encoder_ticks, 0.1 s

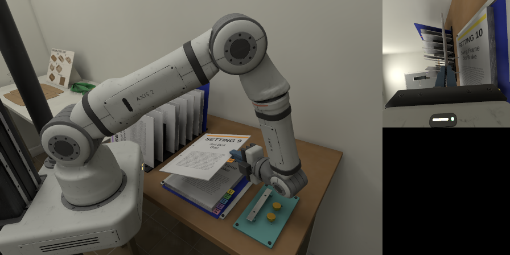R joints 8 59 105 58 86 100, 474 128 123, -37 91 -21, 14 -17 -97, 3. Torso joints 583. Base. Camera 280 -510 609, 8 87 -49, 99 -14 -8
2145,2722,3241,2703,3026,3185,3,583,0,0,2048

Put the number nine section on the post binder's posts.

2148,2726,3240,2708,3032,3182,0,583,0,0,2048
